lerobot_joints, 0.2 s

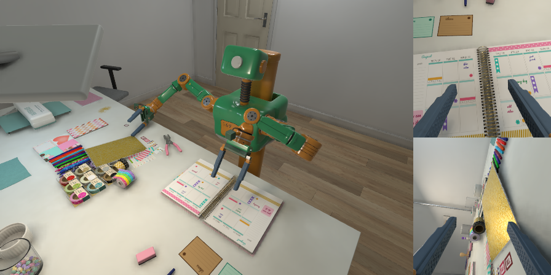R joints 39 112 -77 92 45 49 -47, 397 -408 793, 94 32 -10, -6 -12 -99, 79. L joints 113 51 -76 117 -94 98 67, 413 169 833, 57 1 -82, 4 -100 2, 80. Torso joints 513. Camera 846 465 1375, -62 -54 -58, -65 76 0
{"right_j1.pos": 39.5, "right_j2.pos": 112.4, "right_j3.pos": -76.8, "right_j4.pos": 92.2, "right_j5.pos": 45.2, "right_j6.pos": 48.8, "right_j7.pos": -46.8, "right_grip.pos": 99, "left_j1.pos": 113.4, "left_j2.pos": 51.0, "left_j3.pos": -75.6, "left_j4.pos": 116.6, "left_j5.pos": -94.4, "left_j6.pos": 98.4, "left_j7.pos": 66.8, "left_grip.pos": 100, "t1.pos": 512.7}

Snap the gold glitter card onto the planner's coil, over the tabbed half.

{"right_j1.pos": 37.5, "right_j2.pos": 111.1, "right_j3.pos": -72.5, "right_j4.pos": 88.3, "right_j5.pos": 42.8, "right_j6.pos": 48.2, "right_j7.pos": -41.4, "right_grip.pos": 100, "left_j1.pos": 113.4, "left_j2.pos": 51.0, "left_j3.pos": -75.6, "left_j4.pos": 116.6, "left_j5.pos": -94.5, "left_j6.pos": 98.4, "left_j7.pos": 66.8, "left_grip.pos": 100, "t1.pos": 512.5}
